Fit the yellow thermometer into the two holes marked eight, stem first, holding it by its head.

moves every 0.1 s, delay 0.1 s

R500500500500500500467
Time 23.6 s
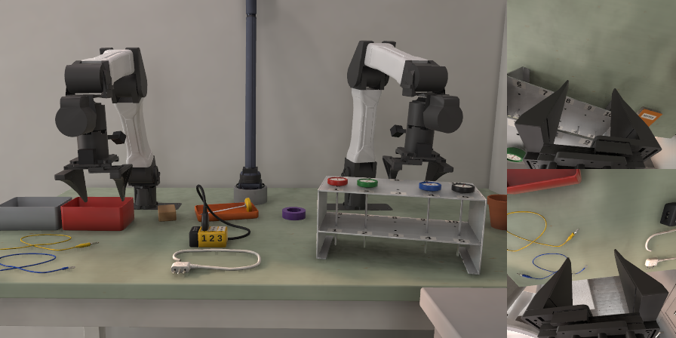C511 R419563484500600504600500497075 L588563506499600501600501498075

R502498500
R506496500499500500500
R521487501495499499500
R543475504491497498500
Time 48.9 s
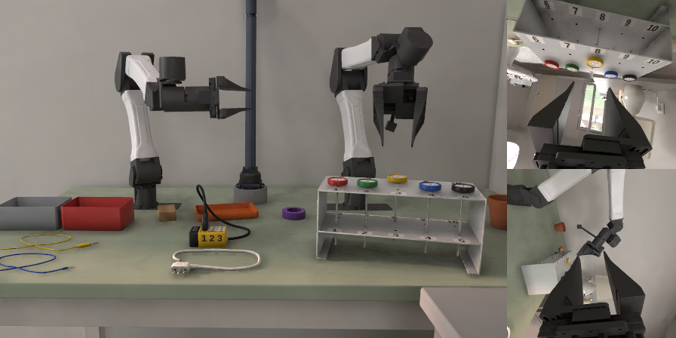C511 R498512524600500507500400500041 L575533489481568429597500474056

done
